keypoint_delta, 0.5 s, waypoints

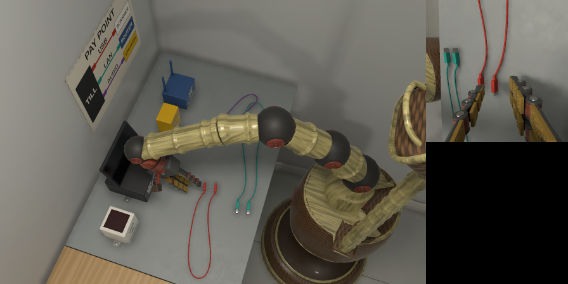R -90 1334 543, 52 85 -5, -85 52 7, 42. Camera 1408, -1 88 47, 100 1 0

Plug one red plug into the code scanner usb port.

R529543501480513502522487498
